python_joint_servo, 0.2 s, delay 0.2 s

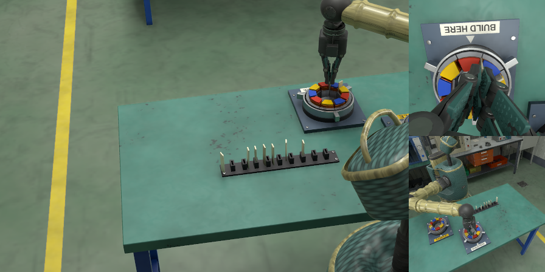R joints 132 55 56 85 113 94 69, 776 -467 111, 1 1 -100, -71 -70 -1, 2. Torso joints 404. Base. Camera -492 737 1234, 68 -40 -61, -54 -84 -6
arm.servo_j([2.309, 0.957, 0.972, 1.482, 1.967, 1.634, 1.206])
arm.gripper.move(0.002)
torso.move(0.404)
base.move(0.000, 0.000, 0.000)

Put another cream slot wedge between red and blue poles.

arm.servo_j([2.290, 0.968, 0.962, 1.503, 1.958, 1.602, 1.212])
arm.gripper.move(0.000)
